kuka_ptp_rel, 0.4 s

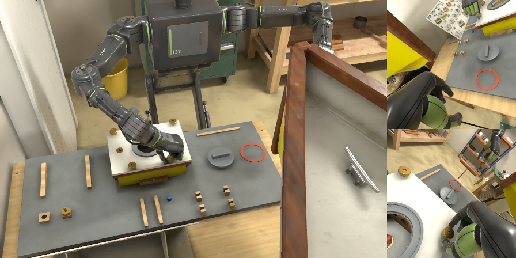R joints 87 38 -86 67 123 -78 -72, 542 -165 132, 0 1 -100, -14 99 1, 13, tips 15 27 124, 15 67 125, 6 43 74, -10 40 66, -22 39 60. L joints 113 68 -110 99 111 -55 -22, 498 296 190, 1 0 -100, -68 73 -1, 22, tips 15 -21 124, 15 -73 125, 7 -43 74, -10 -40 66, -21 -39 60. Torso joints 377. Base. Camera 1373 -308 1095, -69 18 -70, 25 97 1

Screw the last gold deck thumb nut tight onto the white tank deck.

R: PTP_REL {A1 2.45, A2 2.98, A3 -3.63, A4 5.13, A5 0.38, A6 6.79, A7 8.34}
R: GRIP(11.9)
R: SET_thumb({thumb_x 0.2, thumb_y 0.2, thumb_z -0.4})
R: SET_index({index_x 0.1, index_y -3.2, index_z 0.1})
L: PTP_REL {A1 0.50, A2 -0.06, A3 0.23, A4 -0.12, A5 0.21, A6 -0.65, A7 0.14}
L: GRIP(21.9)
SET_torso({t1 -4.7})
